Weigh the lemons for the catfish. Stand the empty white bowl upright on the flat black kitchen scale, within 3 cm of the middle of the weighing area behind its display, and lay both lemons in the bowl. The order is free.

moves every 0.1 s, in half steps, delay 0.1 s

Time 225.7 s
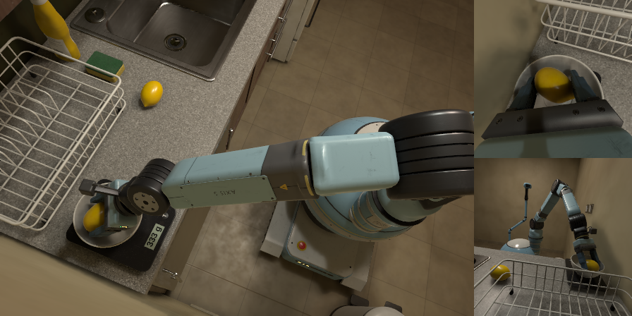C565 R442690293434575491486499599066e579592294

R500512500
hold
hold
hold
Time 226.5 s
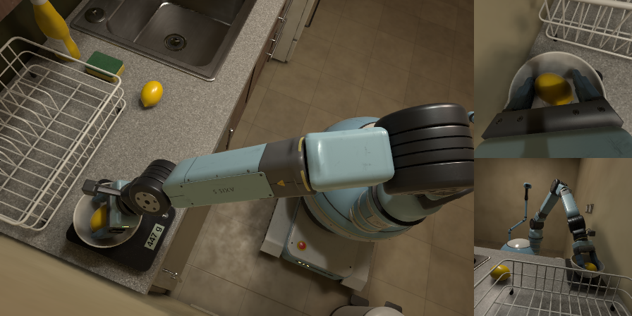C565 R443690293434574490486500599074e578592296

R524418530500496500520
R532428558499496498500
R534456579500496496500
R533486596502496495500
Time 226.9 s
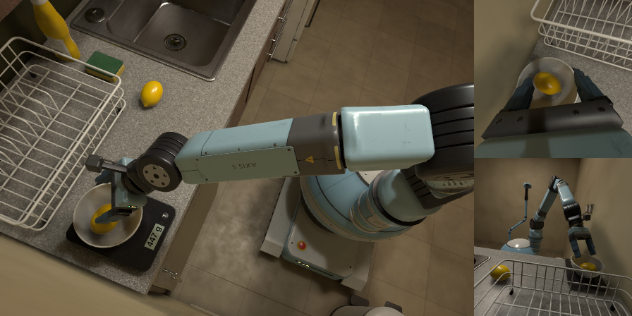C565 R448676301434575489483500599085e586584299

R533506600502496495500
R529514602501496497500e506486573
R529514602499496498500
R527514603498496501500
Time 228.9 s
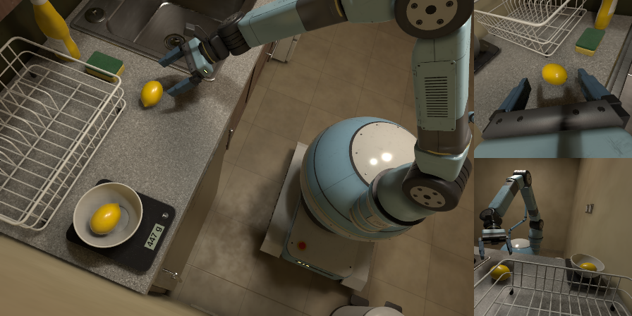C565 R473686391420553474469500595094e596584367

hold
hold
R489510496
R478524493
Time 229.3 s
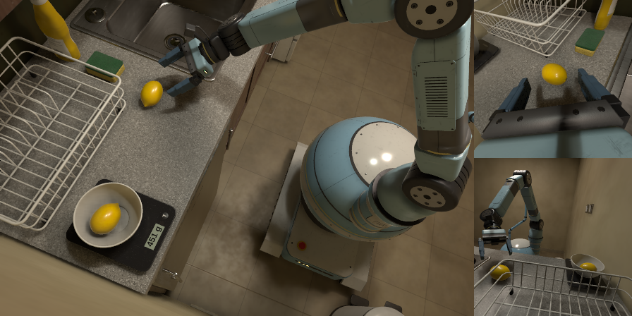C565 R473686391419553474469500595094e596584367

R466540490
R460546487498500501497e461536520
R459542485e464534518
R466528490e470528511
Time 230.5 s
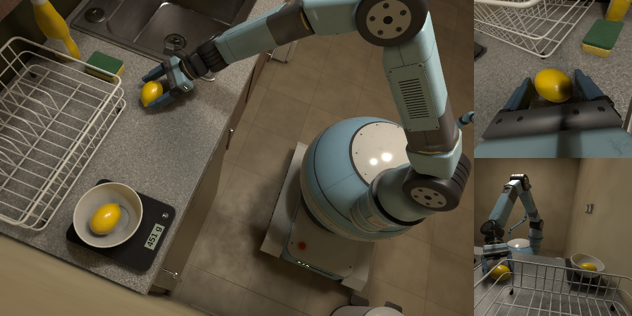C565 R460700387419553474469500595079e584595371

R500498500500500500497
hold
R500496500500500500497
hold
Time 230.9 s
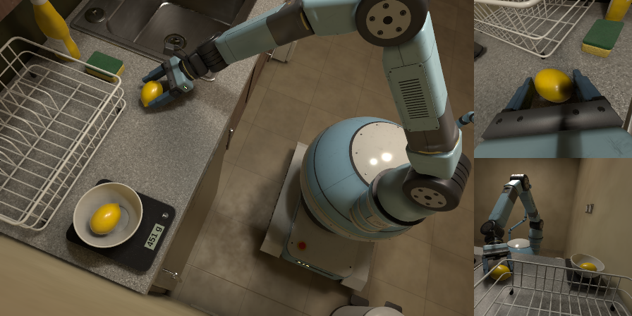C565 R460700387419553474469500595073e584595371

R500498500500500500497
hold
R501498502500500500497
hold
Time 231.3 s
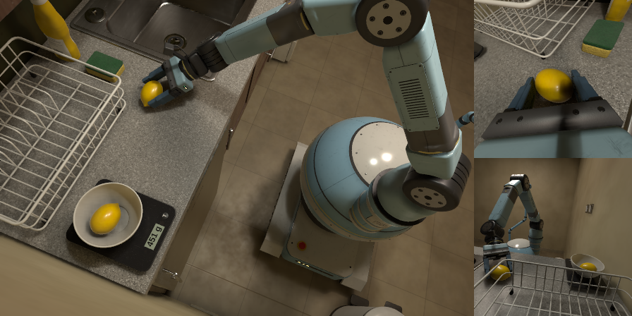C565 R460700386419553474469500595069e584595371

R501498502500500500497
hold
R501498502500500500497
R501498502500500500497
R501498502500500500497
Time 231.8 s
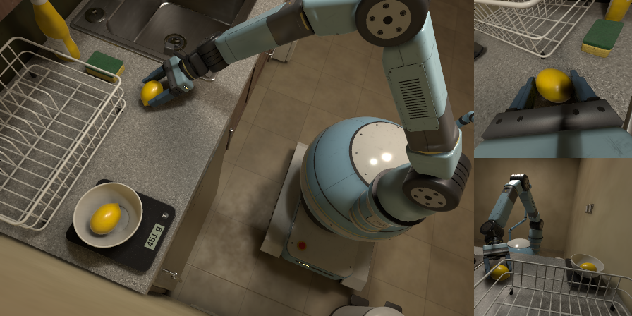C565 R460700387419553474469500595066e584595371

R500498500500500500497
R500498500500500500497
R500484500
R500462500500500500497
R500440500
R501430502
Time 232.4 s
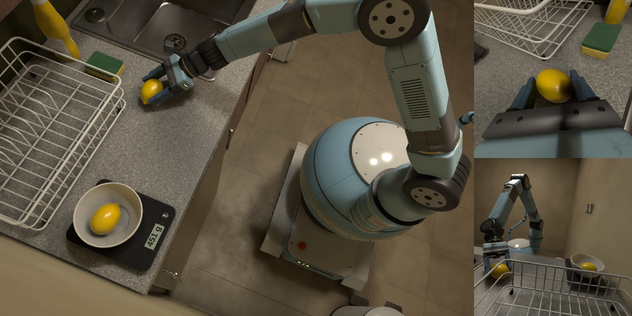C565 R460696387419553473469500595065e585593370

R501432502500500500497
R500448500
R500468500
hold
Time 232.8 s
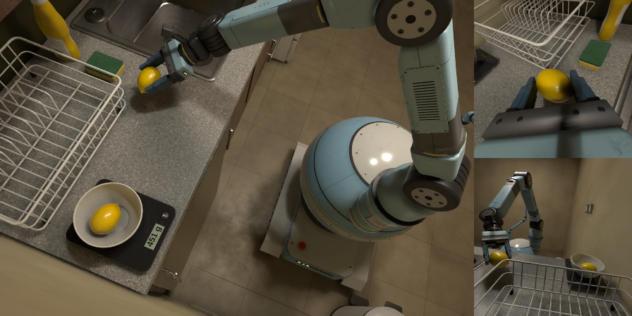C565 R460684387419553473469500595065e590588366

R501494502
hold
hold
R499494476499500498500
R497490450498500496500e507488483
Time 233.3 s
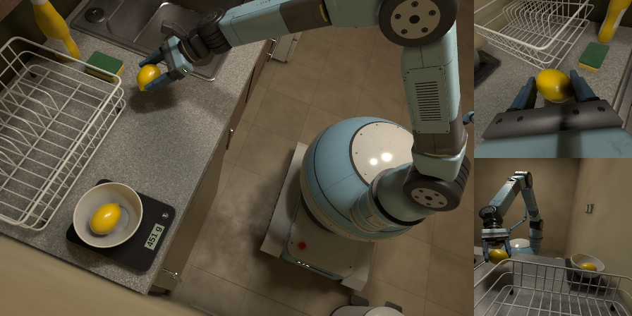C565 R460682387419553474469501595065e590587365

R495486420497500495500
R497486405497498495500
R496484390495498494500
R497484392495498494500
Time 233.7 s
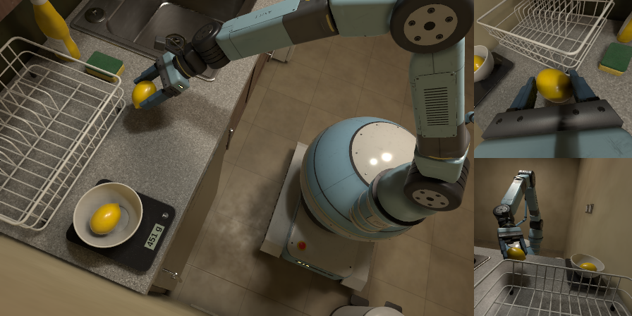C565 R459680369422555472468504595065e591584359

R498484389496498493500
R496482390496498493500e506486459
R496482390494498492500
R497482392494498492500
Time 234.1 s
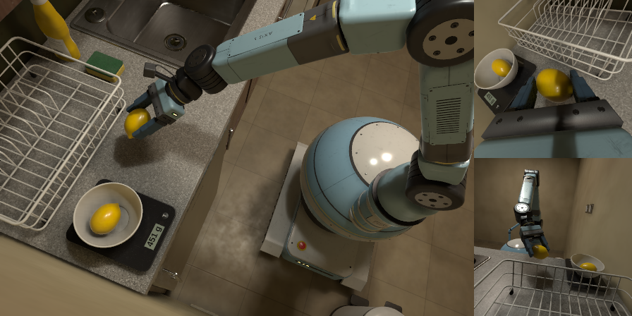C565 R458677345425558469468509594065e593580349

R498482389496498493500
R496484390496498493500
R496482390495498494500
R496482390495498494500
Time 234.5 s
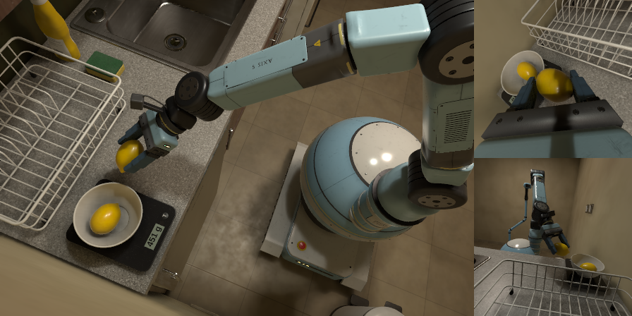C565 R457674322429561466467514593065e593578339

R497482392495498494500
R495488393495498494500e493502456
R497506405496498493500e485508465
R496530421497498495500
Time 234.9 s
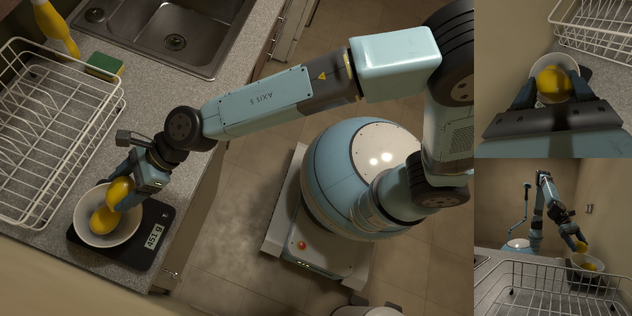C565 R456672299432563463467519592065e592578328

R498546452
R500552482
R503540501
R503526501500500500510
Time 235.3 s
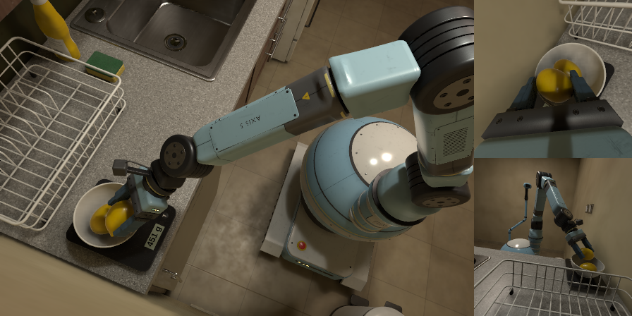C565 R456682290434564462467520592065e586581327

R501510502
R500502500
hold
hold
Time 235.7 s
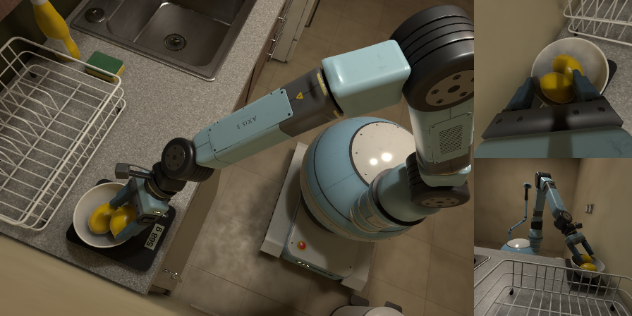C565 R456684290433564462467520592075e585583329

hold
R509478504
R518458509500498500519
R533442512504496503500
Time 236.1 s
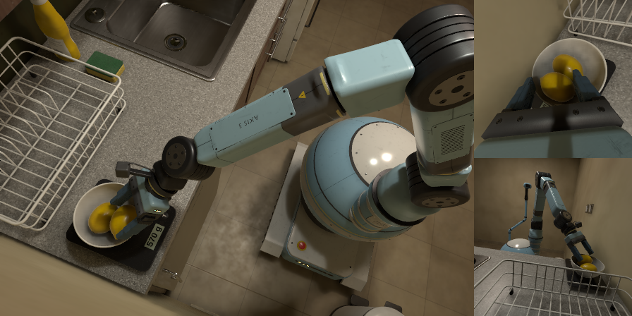C565 R457682290433564462466520592075e586582328

R547440514508492503500
R565436514513488507500
R574444514516486510500
R574452514516484510500
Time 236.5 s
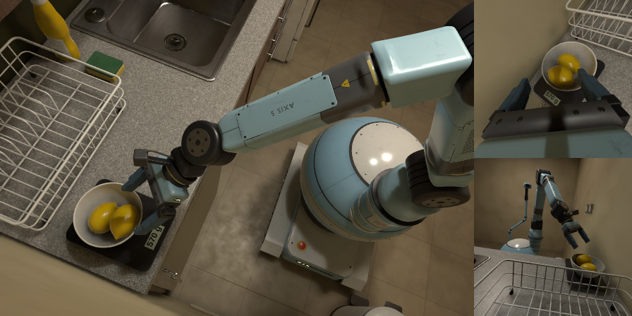C565 R468669293433564462460512591094e599574326

R564462510514486506500
R547474508512490505500
R531482504506492504500
R515490503
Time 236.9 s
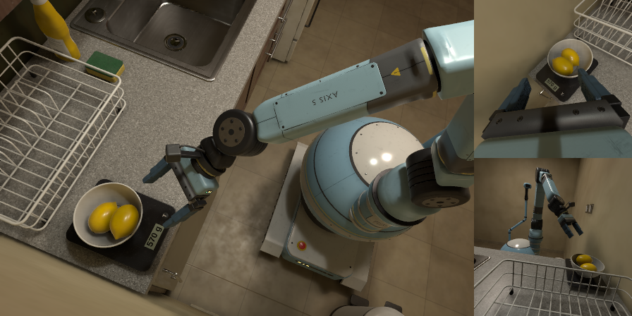C565 R480663295433564462451501587094e613567326

hold
hold
hold
hold
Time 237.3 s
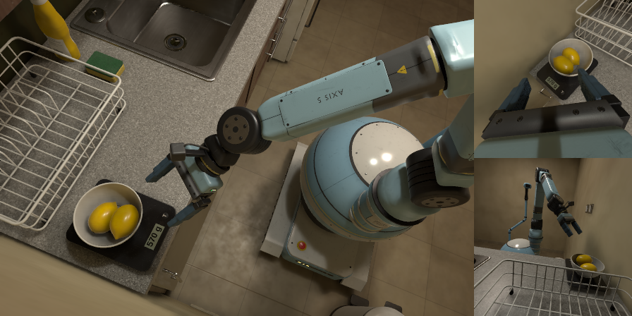C565 R482662295434564461450501587094e615566326

hold
hold
hold
hold
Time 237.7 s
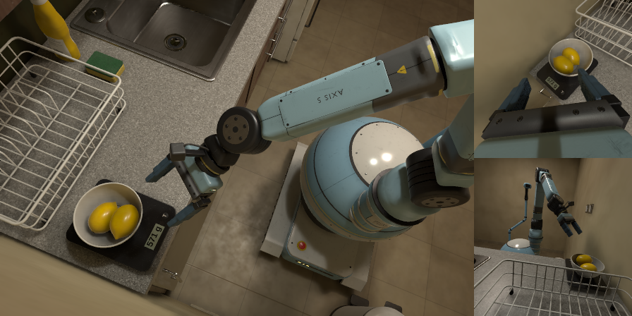C565 R482662295434564461450501587094e615566326

hold
hold
hold
hold
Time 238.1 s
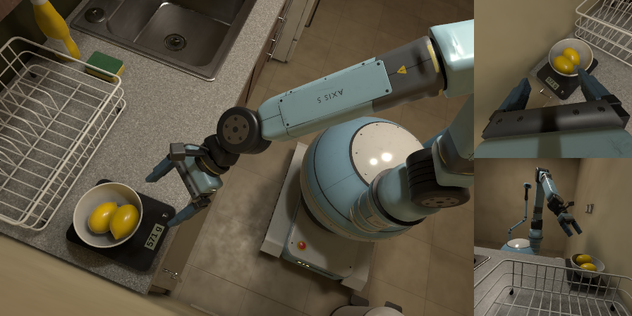C565 R482662295434564461450501587094e615566326

done
